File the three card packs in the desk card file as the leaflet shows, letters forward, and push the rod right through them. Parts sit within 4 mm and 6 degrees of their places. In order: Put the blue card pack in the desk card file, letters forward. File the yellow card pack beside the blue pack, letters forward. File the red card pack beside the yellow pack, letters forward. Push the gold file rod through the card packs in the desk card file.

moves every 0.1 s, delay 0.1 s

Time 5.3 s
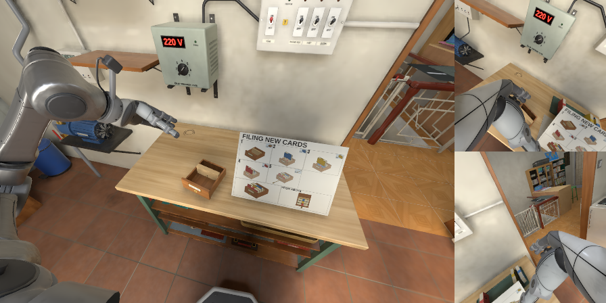C544 R625544323455564562586512550104t509490633i525612635m507613635r489613631e659567223 L463570346578562510538466414104t509510633i525388635m506387635r489387631e370583293

B479455558
B477450565
B475444572
B474440577
B473438580
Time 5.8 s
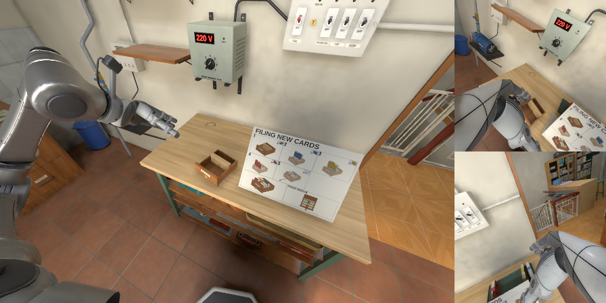C544 R625544324455564562586512550104t509490633i525612635m507613635r489613631e660567224 L463570347578562510538466414104t509510633i525388635m506387635r489387631e370583291

B473435583
B472434584
B472434585
B472436583
B473437581
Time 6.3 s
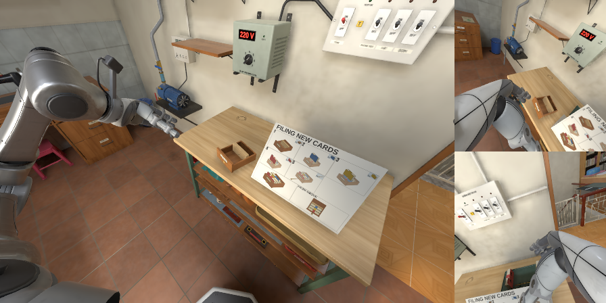C544 R625545324455564562586513550104t509490633i525612635m507613635r489613631e660567225 L463570347578562510538466414104t509510633i525388635m506387635r489387631e370584292

B474440577
B475444573
B477449566
B479454560
B482460552
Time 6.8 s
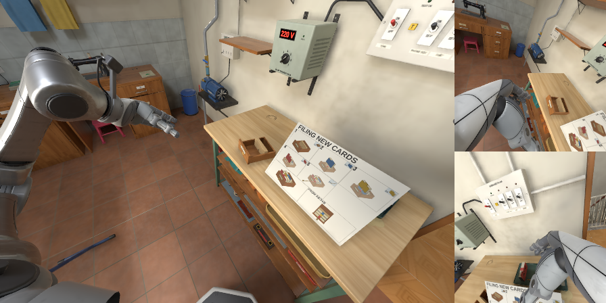C543 R625545324455564562586513550104t509490633i525612635m507613635r489613631e659567224 L463570347578562510538466414104t509510633i525388635m506387635r489387631e369584294

B484466544
B487474534
B491482524
B495489513
hold
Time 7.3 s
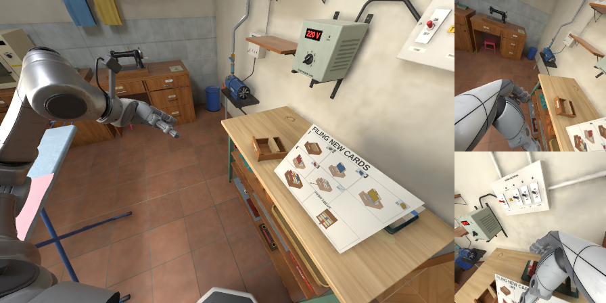C543 R625544323455564562586513550104t509490633i525612635m507613635r489613631e657567223 L463569347578562510539467414104t509510633i525388635m506387635r489387631e368583298

hold
hold
hold
hold
hold
